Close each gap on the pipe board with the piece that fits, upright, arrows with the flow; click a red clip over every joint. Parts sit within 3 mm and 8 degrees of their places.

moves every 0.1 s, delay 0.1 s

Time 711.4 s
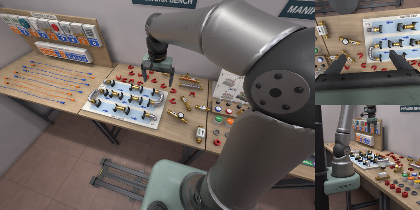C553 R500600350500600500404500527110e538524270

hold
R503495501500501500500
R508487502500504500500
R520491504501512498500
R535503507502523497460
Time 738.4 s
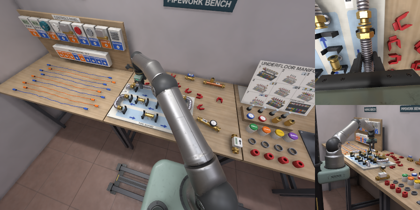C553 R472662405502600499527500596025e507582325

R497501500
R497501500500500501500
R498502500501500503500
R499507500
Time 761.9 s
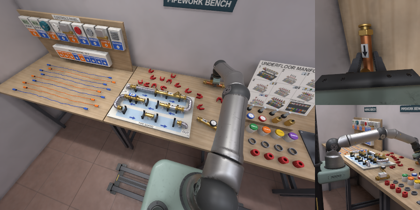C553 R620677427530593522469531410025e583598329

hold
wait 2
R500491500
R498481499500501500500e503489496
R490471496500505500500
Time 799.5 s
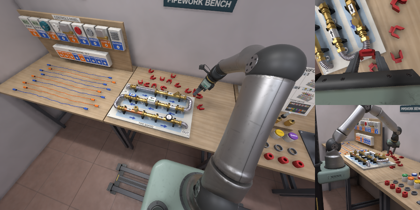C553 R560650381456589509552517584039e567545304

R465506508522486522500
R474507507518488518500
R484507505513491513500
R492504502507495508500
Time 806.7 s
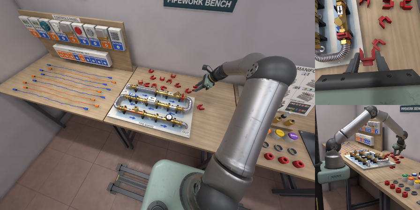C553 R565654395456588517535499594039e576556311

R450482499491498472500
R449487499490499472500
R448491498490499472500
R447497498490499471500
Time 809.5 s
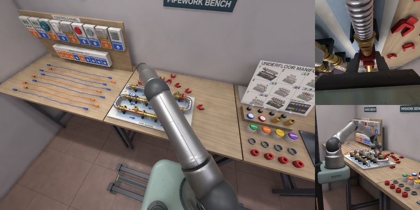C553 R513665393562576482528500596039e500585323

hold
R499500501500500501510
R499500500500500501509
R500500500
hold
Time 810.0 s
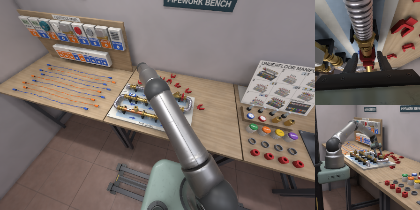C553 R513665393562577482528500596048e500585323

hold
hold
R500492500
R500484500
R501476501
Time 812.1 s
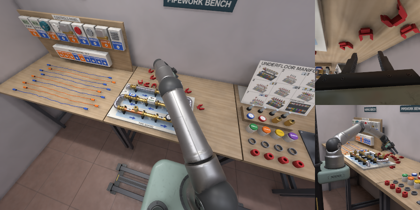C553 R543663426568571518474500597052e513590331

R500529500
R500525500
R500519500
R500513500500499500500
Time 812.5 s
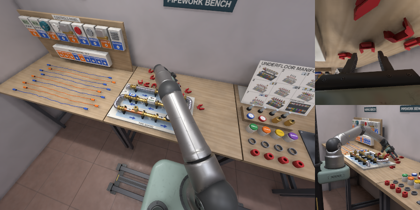C553 R543674426568571518474500597052e513597332

R500506500
hold
hold
R500500500500500500460
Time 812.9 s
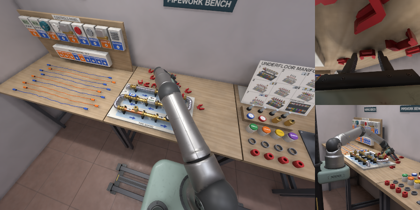C553 R543677426568571519473500596052e513599333

R500500500500500500460
R500500500500500500460
R500500500500500500490
R500500500500500500490
R500500500500500500490
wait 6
R500492500
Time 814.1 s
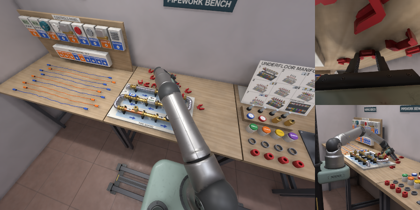C553 R543677426568571519473500596039e513599333

R500482500
R498474497500501502500
R495470492500502506500
R489466483500504515500
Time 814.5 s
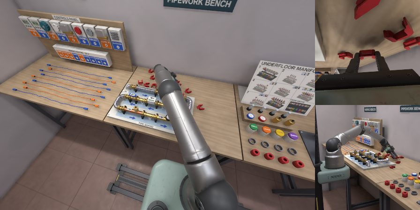C553 R542670425567572519474500596039e513593332

R482464474500507525500
R478467466500508530500
R474473461500509532500
R471477457500509533500
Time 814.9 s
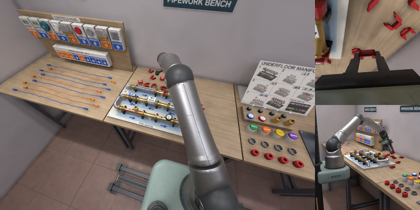C553 R535656415542589515483492598039e520568323

R469481455499508533500
R468487453499508533500
R467493452500509533500
R469498454500509533500e544476474
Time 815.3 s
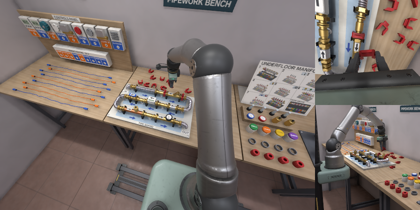C553 R522647395496599512502488599039e535546309

R471503457499508533500
R475509462499508532500
R478513468500508529500
R485514478500507524500
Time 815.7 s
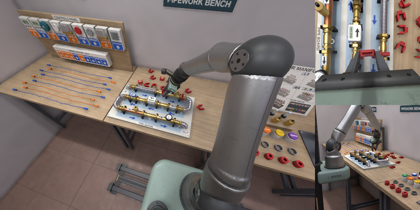C553 R509648376452586515519494598039e555539300

R491512486500505518500
R495507493500502510500
hold
hold
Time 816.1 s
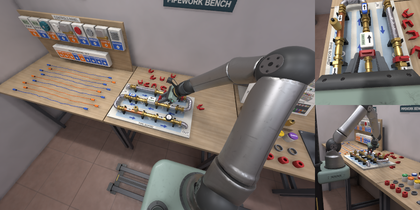C553 R504653369432571520528500596039e572545302

hold
R501513500
R501525500
R500525501
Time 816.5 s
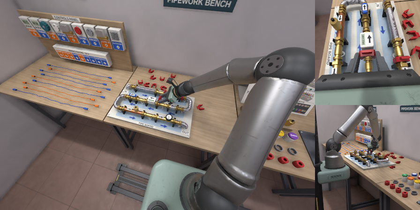C553 R504655369432571519527500596039e573547304

R500518500
R500513500
R501512500
R500511500
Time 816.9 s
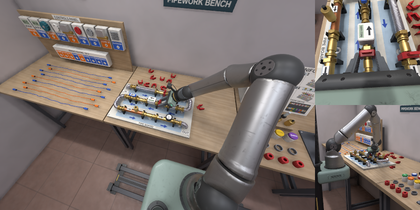C553 R504664369432571519527500596039e577553309

R501513500
R501514500
hold
R500507501
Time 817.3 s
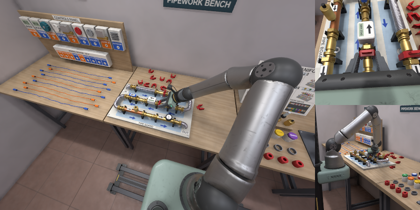C553 R504665369430569520527499596039e579556310

R500502501
R500501501
hold
hold
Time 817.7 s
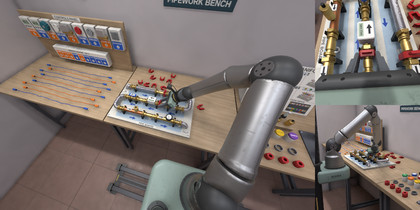C553 R504665369431570519527500596039e578554310

R500500500500500500500
hold
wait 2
R500500500500500500510
R500500500500500500509
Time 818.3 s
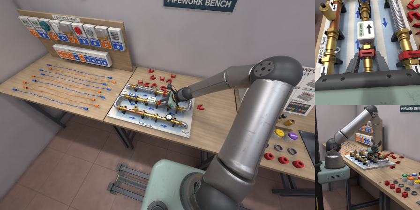C553 R504665369431570519527500596039e578555309

hold
hold
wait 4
R500501500500501499500
hold
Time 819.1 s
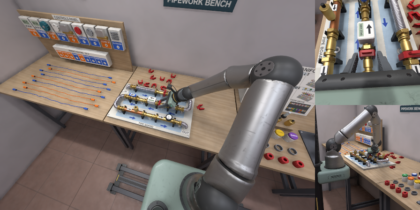C553 R504665369432570519527500596048e578555309

R499500500
hold
hold
R501492500
R501482501
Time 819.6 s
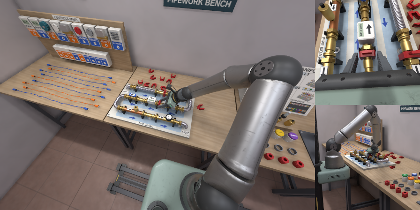C553 R504665369432571520528500596048e577554309

R500473502501498499500
R499468506502495497504
R496470516505487491500
R494478526509478485500
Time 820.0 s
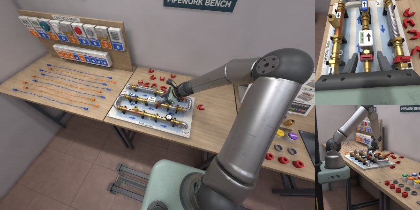C553 R504654370433572519524498597052e571546304

R493488532510473481500
R493496536511472480500
R491503540512472480500
R492508542512472480500
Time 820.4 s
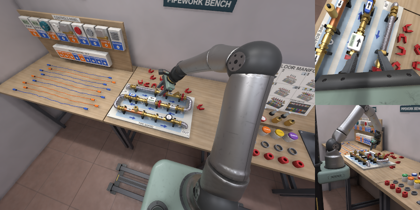C553 R501648384449586508483482597052e554545308

R491511544512472480500
R491515545512472480500
R491518544511472481500
R491519542511472481500
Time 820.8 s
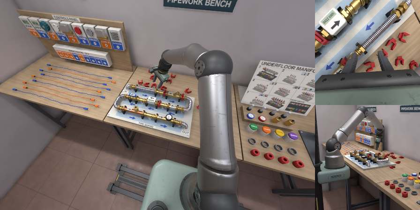C553 R497652403474596507438478575052e538558320

R492520539512471480500
R493520534512472481500
R495516525510477484500
R497512516508483488500
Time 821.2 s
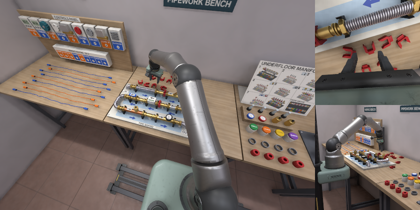C553 R494660420499598518408492538052e525575328

R499506508504491494500
hold
R500501500
hold
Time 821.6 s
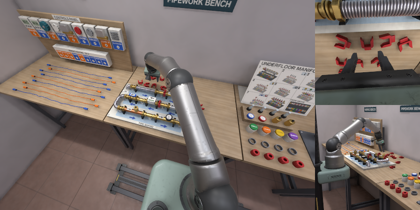C553 R493663424506597525403500523052e520579329

hold
hold
R500513500
R500526500501499500500
R500530500
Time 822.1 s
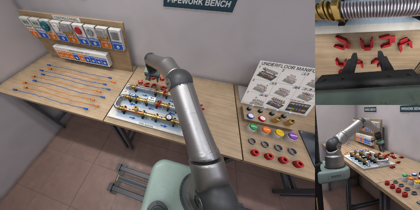C553 R493665424506597525403500523052e520580330

R500524500500500500500
R500519500
R500513500
R500507500
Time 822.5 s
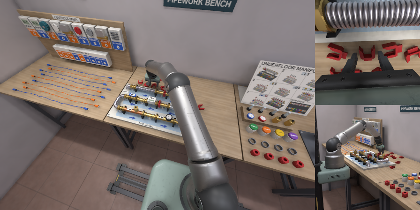C553 R493677424506597525403500522052e519585331

hold
R500500500
R500500500500500500460
R500500500500500500460
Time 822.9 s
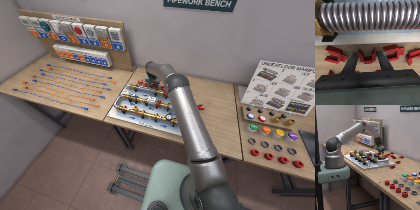C553 R493678424506597525403500522052e519586332

R500500500500500500460
hold
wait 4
R501491499500501500500
R503482499500503500500
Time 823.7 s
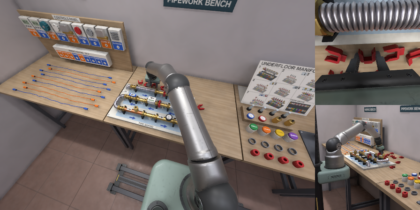C553 R493678424506597525403500522039e519587332

R511477499500512500500
R519480498500523500500
R525485498500529500500
R529492497500531500500
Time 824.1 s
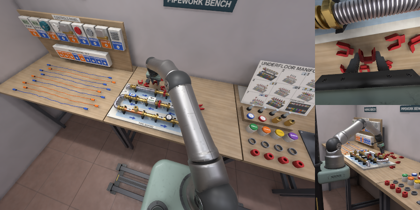C553 R498670424510597524409500541039e519581330

R533497497500532500500
R535500497500533500500
R537504497500532500500e510508506
R538506496500532500500
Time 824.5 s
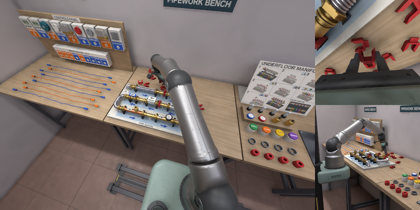C553 R512668423520597516439500579039e520581330

R537508496500532500500
R535511497500532500500
R532512497500532500500
R529512497500531500500
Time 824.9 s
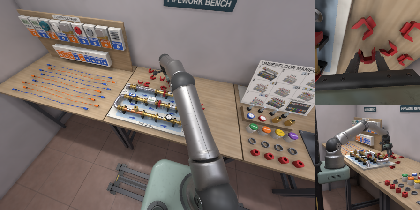C553 R528671421526597505484499599039e525586333

R521510498500526500500
R513508499500519500500
R506507499500510500500
R502508500
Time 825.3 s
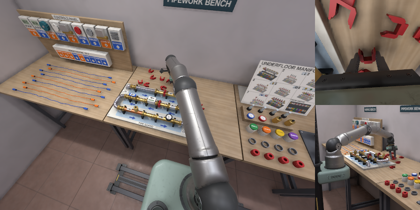C553 R538675420525597494524499597039e530595336

R500506500
R500504500
R500501500500500500500
hold
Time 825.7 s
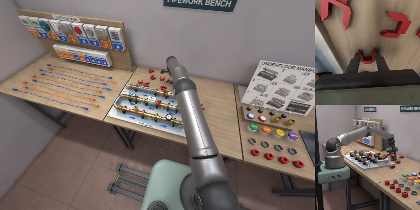C553 R538678420525597494527500596039e530597337

hold
R500500500500500500513
hold
hold
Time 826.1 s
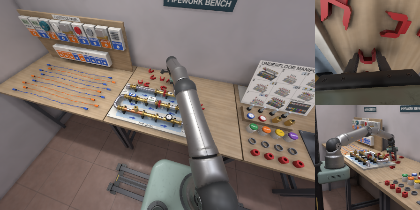C553 R538678420525597493527500596051e530598337

hold
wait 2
R500495500502500509500
R500491500505500519500
R501490500508500527500
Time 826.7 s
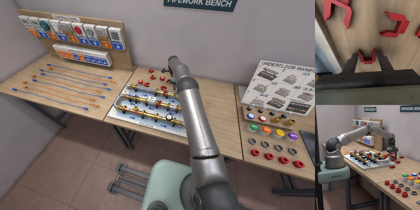C553 R538677420516599496527500596052e532595336

R500493500509500532500
R500494500509500534500
R500496500510500534500
R500498501510500535500
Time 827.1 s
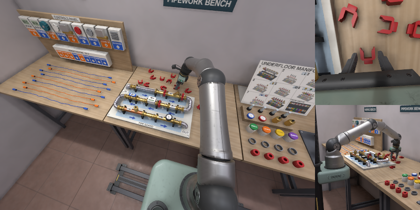C553 R538674420469595509527500596052e552581333

R501498501509500534500
R501499501508500529500
R500500500506500521500
R501500500504500512500
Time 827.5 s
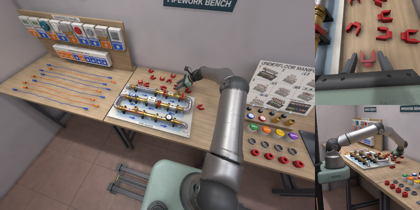C553 R538673420431570519527500596052e576588330

hold
R500500500
hold
R500501500
R500505499499501500500
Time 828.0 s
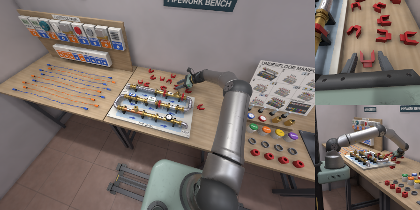C553 R538673420426564521527499596052e581592329

R500509499
R500508500500501500500
R501506500
hold
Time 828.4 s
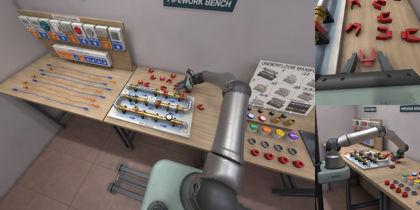C553 R538676420426564521528500596052e581593329

R500501500
R500500500500500500460
R500500500500500500460
R500500500500500500460
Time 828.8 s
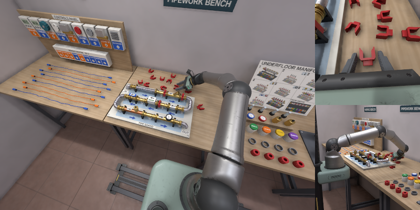C553 R539677420426564522528500596050e581593329

R500500500500500500490
R500500500500500500490
R500500500500500500490
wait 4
R500491500
R499480500500500499500
R498472496499500497500e498475493
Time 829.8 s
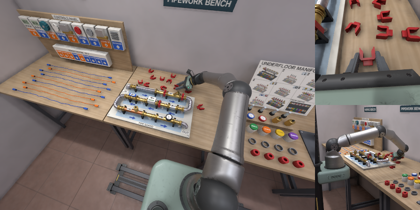C553 R539675420426564522528500596039e581592329

R495467490497500492500e492462490
R490464479494499482500e471441486
R485463469492499472500e448429482
R482467462490500467500e434433477
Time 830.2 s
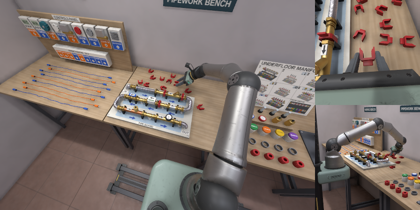C553 R536662415436575518528500596039e575575324

R481472456489500465500e429445474
R479479453489500465500
R478484450490500465500
R478491450490500465500
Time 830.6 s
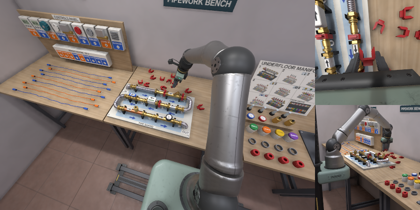C553 R528649396481598505528500596039e546550313

R478497451489500465500
R480506455489500465500
R483512460490500465500
R487515470491500471500
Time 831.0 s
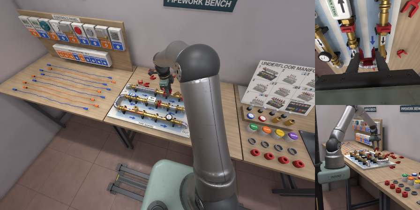C553 R519647375533594491528500596039e520546306

R491514481493500478500
R496509491497500488500
R498503497499500496500
hold
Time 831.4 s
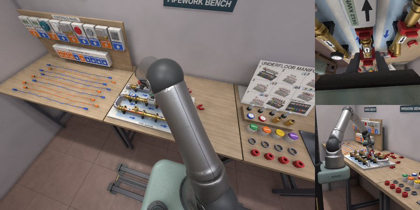C553 R515653366562577483528499596039e505555307

hold
R500514500
R500525500
R500525500
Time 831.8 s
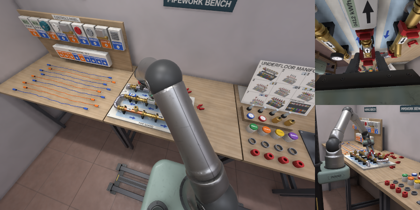C553 R514655366562577482528500596039e504557308

R500518499
R500514500
R500512500
R500511500e502505505
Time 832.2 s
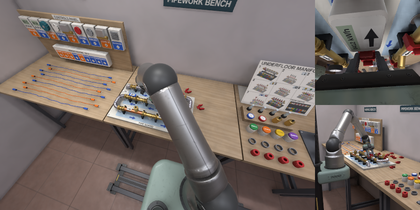C553 R514664366562576482528500596039e502561310

R500512500
R500513500
hold
R500507500
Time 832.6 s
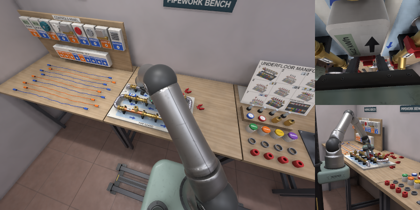C553 R514665366563575482528499596039e502563312

R500502500
R500501500
hold
hold
R500500500500500502510
